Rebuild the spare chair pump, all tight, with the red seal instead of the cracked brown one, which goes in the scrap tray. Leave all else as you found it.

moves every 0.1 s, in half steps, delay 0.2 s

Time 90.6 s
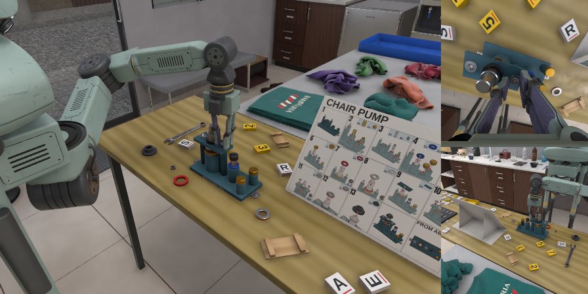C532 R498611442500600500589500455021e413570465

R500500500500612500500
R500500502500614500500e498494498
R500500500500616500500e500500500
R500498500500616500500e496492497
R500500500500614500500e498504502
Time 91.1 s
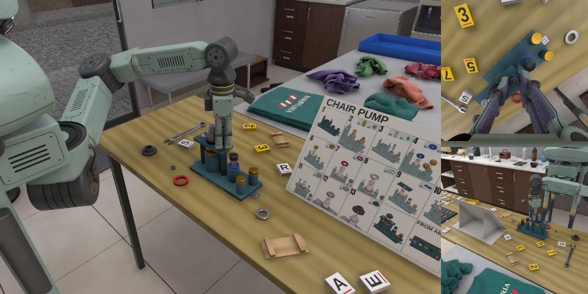C532 R498611442500600500495500400021e413570465

R500502500500596500491e496492497
R500500500500520500500e488468490
R500498500500438500500
R500498500500396500500
R500498500500386500500e496478491
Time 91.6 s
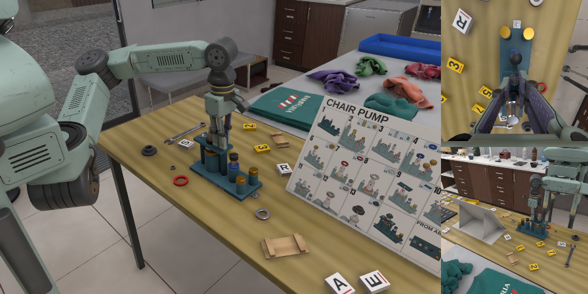C532 R498612442500600500440500420016e412567464

R500498500500384500500e498494498
R500498500500384500500e500504502
R500498502500386500500e498494498
R500498502500386500500e500498498
R500498502500384500500e499492496
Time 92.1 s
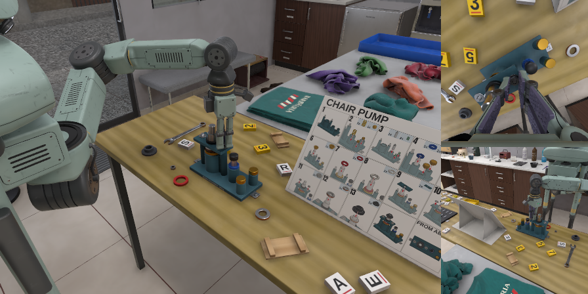C532 R498612442500600500528500404016e411562462

R500498502500384500500e500498498
R500498502502384500500e502504502
R500498502502386500500e502500500
R500498502500386500500e502506502
R500498502500386500500e498494498
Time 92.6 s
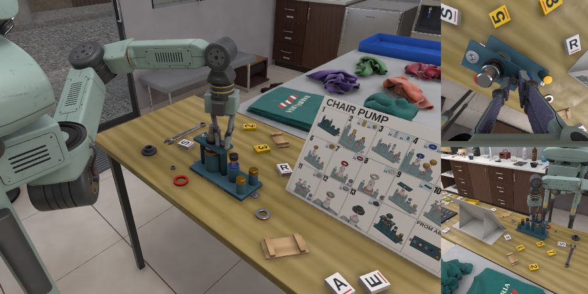C532 R498611442500600500599500486015e410561461

R500498502500388500500e498480491
R500498502500392502500e499488496
R498498502500432502500
hold
R498498502
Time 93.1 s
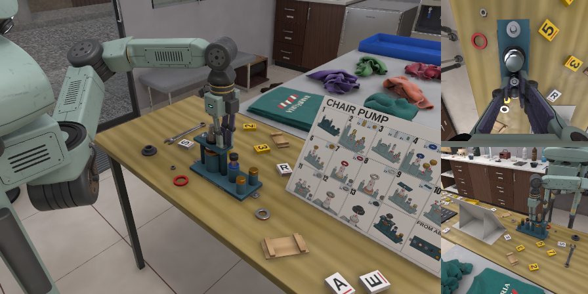C532 R499611442500600500567500574015e410560461

R498498502500500500500
R498498502500508500510
R498498502500546500506e504526511
R498498502502588500500
R500502500500612500500
R502500498500616500500
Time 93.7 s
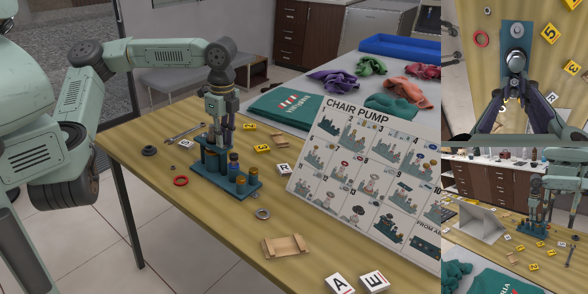C532 R498611442500600500572500570020e410561461

R500500500500616500500e511524508
R500500500502614500500e505514505
R500500500502614500500e500500500
R500500500500614500500e500500500
R500500500500616500500e498498500
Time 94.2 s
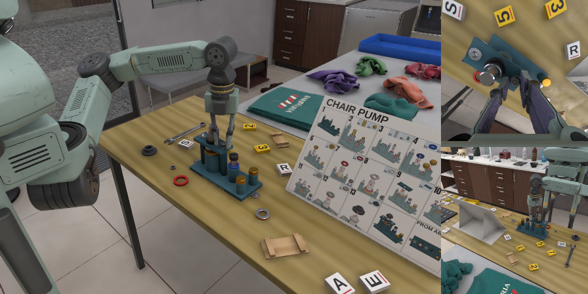C532 R498611442500600500597500474022e413570464

R500500500500614500500e500500500
R500500500500614500500e498498500
R500500500500614500500e500500500
R500500500500612500500e498496500
R500500500500612500500e500500500
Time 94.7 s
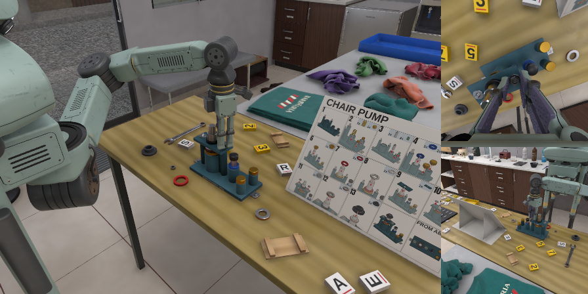C532 R498611442500600500525500403022e413569464

R500500500500616500500e498498500
R500500500500600500491e498494498
R500500500500520500500
R500500500500438500500
R500500500500396500500
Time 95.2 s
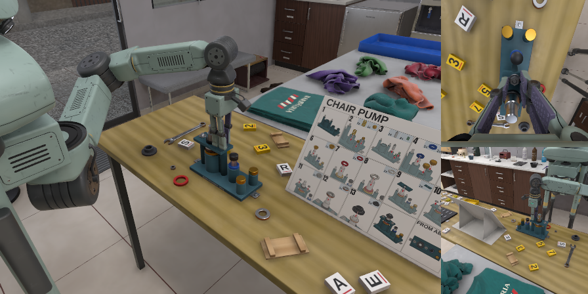C532 R498611442500600500432500426022e413569464

R500500500500384500500e489460484
R500500500500382500500e495482493
R500500502500384500497e500502500
R500500502500386500497e500500500
R500500502500386500497e500500500
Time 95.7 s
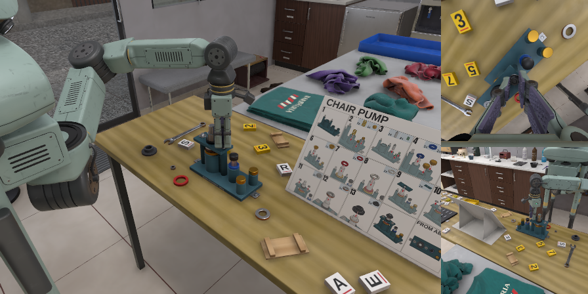C532 R498611442500600500508500400015e411561461

R500500502500384500497e500496498
R500500502500386500497e502506502
R500500502500386500497e503494496
R500500502500388500497e502502500
R500500502500386502500e502500500
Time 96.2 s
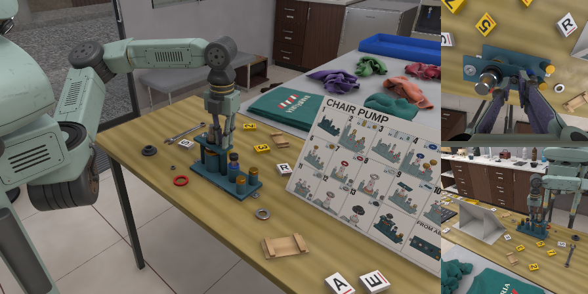C532 R498611442500600500590499457015e410561461

R500500502500384502497e502502500
R500500502502386500500e497484493
R500500502502400500510
R498500502500480500506
R500500502500562500500
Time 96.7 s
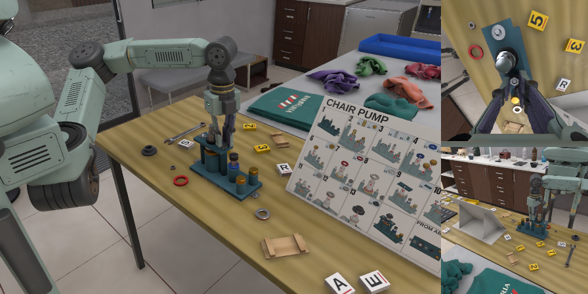C532 R499611442500600500583500556015e410560461

R500500500500606500500e512548521
R500500500502616500500
R500500500502614500500
R500500500500614500500e509524508
R500500500500614500500e504510503
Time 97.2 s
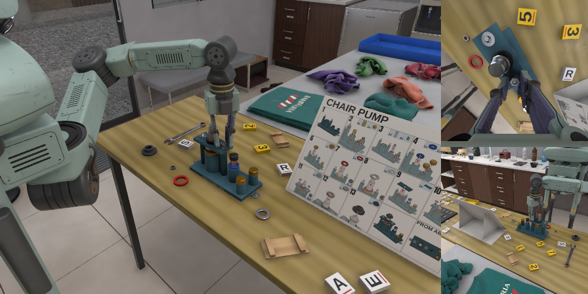C532 R498611442500600500599500515022e411566463

R500500500500614500500e500500500
R500500498500614500500e502502500
R500500500500612500500e500498500
R500500500500614500500e500500500
R500500500500612500500e498496500
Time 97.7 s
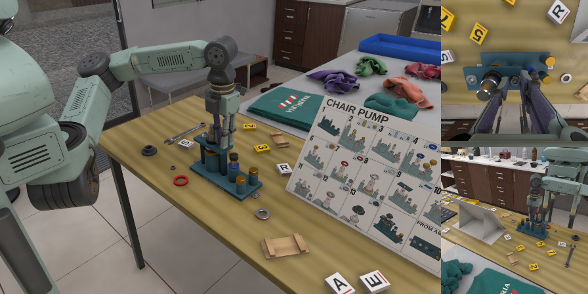C532 R498611442500600500563500422022e413569464

R500500500500616500500e500502500
R500500500500614500500e498498500
R500500500500616500500e500500500
R500500500500598500491
R500500500500520500500
